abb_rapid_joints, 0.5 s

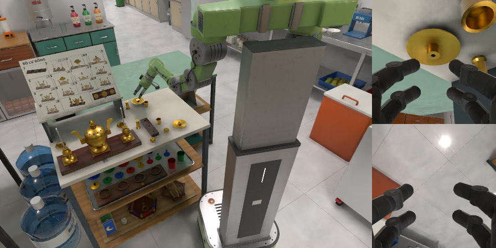R joints 44 -21 68 81 123 151 11, 391 -464 210, 22 -10 -97, 42 91 0, 45, tips 18 -31 147, 18 31 147, -18 30 147, -18 -31 147. L joints 20 25 19 50 131 83 115, 630 509 73, 24 52 -82, -91 42 0, 32, tips 19 24 147, 18 -24 147, -18 -24 146, -18 24 146. Torso joints 759. Base. Camera -830 454 901, 78 -14 -61, -19 -98 -3
T_ROB_R: MoveAbsJ [43.7,-21.3,67.6,81.1,122.6,150.8,11.2], vmax, fine, tool0;
T_ROB_R: g_MoveTo 45.4;
T_ROB_R: Set_thumb [18.4,-30.8,146.5];
T_ROB_R: Set_index [18.4,30.6,146.5];
T_ROB_R: Set_middle [-18.4,30.5,146.6];
T_ROB_R: Set_ring [-18.4,-31.2,146.6];
T_ROB_L: MoveAbsJ [20.4,25.1,18.7,50.1,130.9,82.6,114.7], vmax, fine, tool0;
T_ROB_L: g_MoveTo 32.4;
T_ROB_L: Set_thumb [18.6,24.2,146.9];
T_ROB_L: Set_index [18.4,-24.2,146.7];
T_ROB_L: Set_middle [-18.4,-24.0,146.4];
T_ROB_L: Set_ring [-18.4,24.2,146.4];
Set_torso [758.5];
Set_base [0.0,0.0,0.0];

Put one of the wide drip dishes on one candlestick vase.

T_ROB_R: MoveAbsJ [43.7,-21.4,67.7,81.1,122.5,150.8,11.1], vmax, fine, tool0;
T_ROB_R: g_MoveTo 45.8;
T_ROB_R: Set_thumb [18.4,-31.0,146.6];
T_ROB_R: Set_index [18.4,30.9,146.6];
T_ROB_R: Set_middle [-18.4,30.8,146.6];
T_ROB_R: Set_ring [-18.4,-31.5,146.6];
T_ROB_L: MoveAbsJ [20.6,26.6,17.0,48.6,131.6,80.0,116.6], vmax, fine, tool0;
T_ROB_L: g_MoveTo 33.1;
T_ROB_L: Set_thumb [18.6,24.5,147.0];
T_ROB_L: Set_index [18.4,-24.8,146.9];
T_ROB_L: Set_middle [-18.4,-24.3,146.5];
T_ROB_L: Set_ring [-18.4,24.5,146.5];
Set_base [0.1,0.1,0.0];
